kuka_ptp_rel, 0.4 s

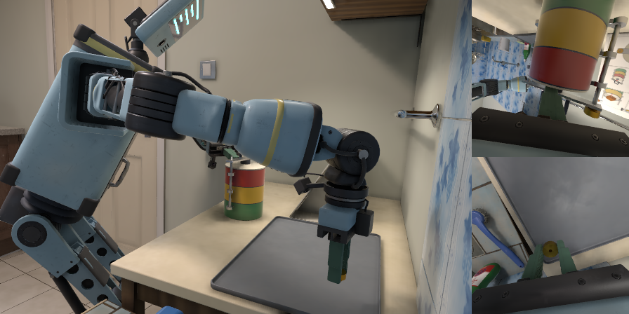R joints 111 73 -95 66 93 -79 40, 487 -627 75, 0 0 -100, 73 68 0, 25. L joints 94 34 -89 121 -151 16 -141, 422 -86 177, 22 -95 -23, 97 23 0, 0. Torso joints 403. Base. Camera 192 -1082 346, 23 96 -16, 97 -22 4

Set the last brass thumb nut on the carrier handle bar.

R: PTP_REL {A1 4.29, A2 4.51, A3 3.87, A4 19.58, A5 -2.70, A6 -7.72, A7 15.23}
R: GRIP(1.5)
